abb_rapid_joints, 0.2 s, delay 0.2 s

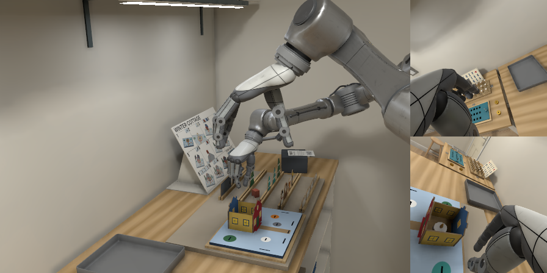R joints 30 58 -40 100 71 -46 -11, 644 -313 930, 3 6 -100, 70 71 7, 4, tips 16 36 134, 17 65 136, 6 47 80, -11 44 71. L joints 56 66 -35 133 61 -96 68, 589 251 1248, 0 0 -100, -100 0 0, 104, tips 9 10 133, 25 -112 135, 6 -113 135, -11 -113 131. Torso joints 850. Base. Camera 575 996 1465, 14 -95 -27, -99 -13 -3
T_ROB_R: MoveAbsJ [29.5,58.2,-40.1,100.1,71.3,-46.5,-10.9], vmax, fine, tool0;
T_ROB_R: g_MoveTo 4.0;
T_ROB_R: Set_thumb [16.1,35.9,134.3];
T_ROB_R: Set_index [16.9,65.3,135.6];
T_ROB_R: Set_middle [6.4,46.9,80.0];
T_ROB_R: Set_ring [-10.6,43.7,71.4];
T_ROB_L: MoveAbsJ [56.5,66.4,-34.8,132.8,61.5,-96.5,68.1], vmax, fine, tool0;
T_ROB_L: g_MoveTo 103.7;
T_ROB_L: Set_thumb [8.8,10.0,133.1];
T_ROB_L: Set_index [24.9,-112.4,134.9];
T_ROB_L: Set_middle [6.5,-112.6,135.3];
T_ROB_L: Set_ring [-11.3,-113.2,131.3];
Set_torso [849.7];
Set_base [0.0,0.0,0.0];

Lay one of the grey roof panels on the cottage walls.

T_ROB_R: MoveAbsJ [26.7,57.0,-37.3,97.4,57.1,-46.4,8.0], vmax, fine, tool0;
T_ROB_R: g_MoveTo 4.5;
T_ROB_R: Set_thumb [15.9,35.8,134.3];
T_ROB_R: Set_index [16.7,65.3,135.5];
T_ROB_R: Set_middle [6.4,47.0,79.5];
T_ROB_R: Set_ring [-10.6,43.7,71.5];
Set_base [0.1,0.1,0.0];
